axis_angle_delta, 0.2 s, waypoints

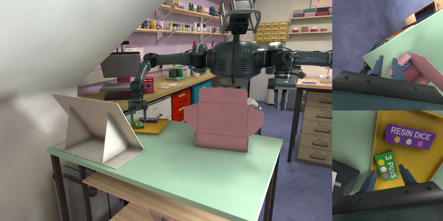R 356 -509 40, 1 0 -100, -52 85 0, 62. L 434 229 202, 20 1 -98, 58 -81 11, 24. Base. Camera 1531 104 484, -90 -34 -28, -34 94 -2

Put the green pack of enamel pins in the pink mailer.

right position: 0.1 -0.1 -2.1; rotation: -0.21 -0.90 0.37 0.2; gripper: 5.8
left position: 0.0 -0.1 -0.1; rotation: 0.08 -0.79 -0.61 0.4
base: -0.1 0.0 0.0
